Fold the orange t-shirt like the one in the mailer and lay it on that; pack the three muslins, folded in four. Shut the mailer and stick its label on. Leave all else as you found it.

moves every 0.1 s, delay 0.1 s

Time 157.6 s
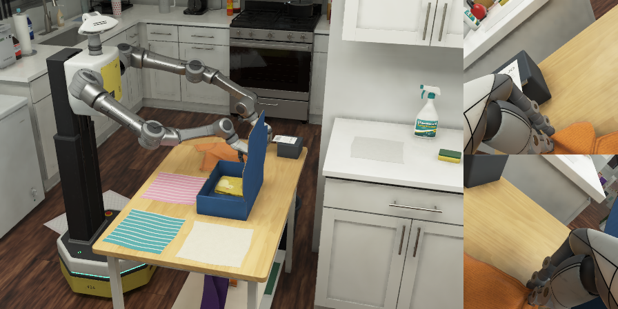C527 R515806814500600500597500475000t517541636i526554636m507555636r489551631e408750784 L538805869500600500403500525000t517460636i526445636m506445637r489449632e448720922

Rt502516495 Lt502485495
Rt502516495 Lt502485495
Rt502516495 Lt502486495
Rt502516495 L496498500t502485495
Rt502516495 Lt502485496
Rt502516495 Lt502485496
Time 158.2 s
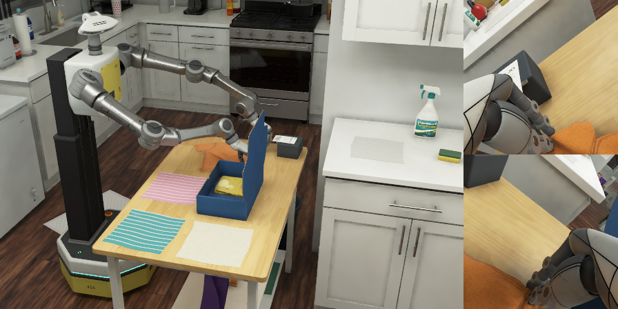C527 R515806814500600500597500475000t517541636i526554636m507555636r489551631e408750784 L538805869500600500403500525000t517461636i526446636m506445637r489449632e448720923

Rt502516495 L497498501t502485496
Rt502516495 Lt502485495
Rt502516495 Lt502485495
Rt502516495 Lt502485495
R498498500t502516495 L496495500t502485496
R498497500500499499500t502516495 L495492501t502485496
